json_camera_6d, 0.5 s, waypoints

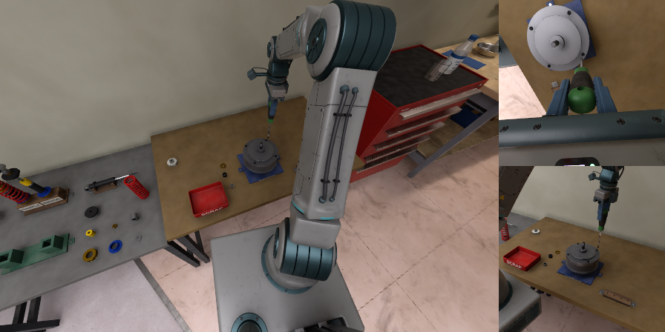R 88 -227 774, -4 57 82, -14 -82 56, 31. Base. Head -12 55. Camera 796, 0 -57 -82
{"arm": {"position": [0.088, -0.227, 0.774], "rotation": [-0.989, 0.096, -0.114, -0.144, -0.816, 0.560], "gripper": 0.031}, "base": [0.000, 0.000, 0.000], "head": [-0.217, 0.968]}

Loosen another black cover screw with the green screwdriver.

{"arm": {"position": [0.088, -0.224, 0.779], "rotation": [-0.999, -0.030, -0.025, 0.010, -0.825, 0.565], "gripper": 0.021}, "base": [0.000, 0.000, 0.000], "head": [-0.216, 0.968]}
